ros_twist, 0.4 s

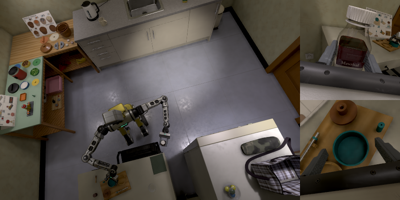R 532 -388 53, 41 -58 -71, -82 -58 0, 107. L 470 265 148, 77 -64 0, -64 -77 0, 55. Base. Camera 632 279 1795, -37 5 -93, 46 88 -13

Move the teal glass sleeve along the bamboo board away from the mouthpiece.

right_twist: {linear: {x: 0.012, y: -0.017, z: -0.027}, angular: {x: 0.00, y: 0.00, z: 0.00}}
right_gripper: {position: 0.107}
left_twist: {linear: {x: 0.000, y: 0.000, z: 0.000}, angular: {x: 0.00, y: 0.00, z: 0.00}}
left_gripper: {position: 0.045}
cmd_vel: {linear: {x: 0.000, y: 0.000}, angular: {z: 0.000}}
